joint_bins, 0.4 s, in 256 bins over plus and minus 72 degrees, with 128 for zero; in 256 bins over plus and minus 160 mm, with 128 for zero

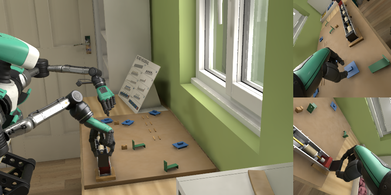R joints 122 82 -96 132 62 -84 43, 489 -319 118, -6 -30 -95, 100 1 -6, 21, tips 15 23 124, 15 72 125, 7 46 62, -10 43 56, -22 42 51. L joints 119 74 -103 105 117 -56 -56, 539 250 72, 14 3 -99, -25 97 -1, 10, tips 15 -29 125, 16 -65 126, 6 -43 74, -10 -40 66, -22 -40 60. Torso joints 119. Base. Camera 457 -1504 686, 16 94 -30, 98 -18 -4

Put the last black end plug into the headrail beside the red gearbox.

127 127 127 128 125 128 129 15 128 128 128 128 128 128 128 128 128 128 128 128 128 128 128 128 128 128 128 128 128 128 26 128 128 128 128 128 128 128 128 128 128 128 128 128 128 128 128 128 128 128
